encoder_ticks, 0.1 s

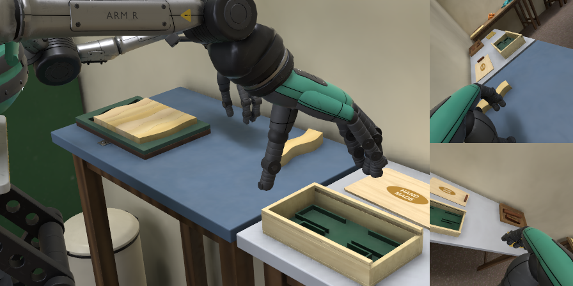R joints 36 113 -38 121 91 -43 23, 413 -420 269, 0 0 -100, 100 0 0, 96, tips 15 -12 123, 21 106 124, 4 106 125, -13 107 122, -28 104 102. L joints 32 30 -11 74 73 -85 -68, 526 248 69, 1 -11 -99, -32 94 -11, 53, tips 15 -13 124, 23 -81 126, 7 -81 125, -10 -40 66, -22 -39 59. Torso joints 326. Base. Camera 132 -1086 638, 22 88 -41, 96 -28 -8
2460,3333,1617,3427,3085,1554,2315,96,15,-12,123,21,106,124,4,106,125,-13,107,122,-28,104,102,2415,2390,1921,2887,2874,1084,1276,53,15,-13,124,23,-81,126,7,-81,125,-10,-40,66,-22,-39,59,326,0,0,2048

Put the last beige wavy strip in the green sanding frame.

2460,3333,1617,3427,3086,1554,2314,96,15,-12,123,21,106,124,4,106,125,-13,107,122,-28,104,102,2523,2315,1850,2763,2818,1111,1263,53,15,-12,125,23,-81,126,7,-81,125,-10,-41,65,-21,-39,60,326,0,0,2048
